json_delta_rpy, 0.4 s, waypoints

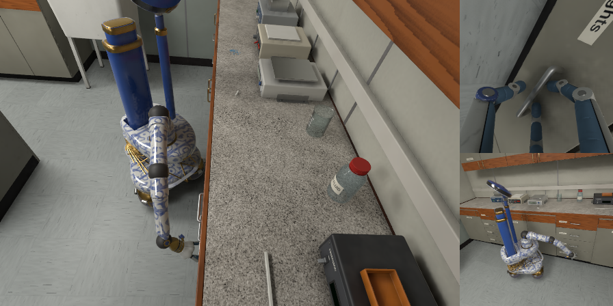R 655 -220 64, 52 48 -71, 49 52 71, 41, tips 0 -28 147, 24 14 147, -25 14 146. Camera 987 -502 1402, -42 51 -75, 71 70 8

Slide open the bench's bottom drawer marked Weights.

{"arm": {"position": {"x": 1.4, "y": 1.4, "z": -4.0}, "rotation": {"roll": -0.4, "pitch": -0.1, "yaw": -0.1}, "grip": 0.17, "thumb": {"thumb_x": 0.0, "thumb_y": 8.8, "thumb_z": 0.0}, "index": {"index_x": -8.3, "index_y": -5.1, "index_z": 0.0}, "middle": {"middle_x": 6.6, "middle_y": -3.4, "middle_z": 0.0}}}
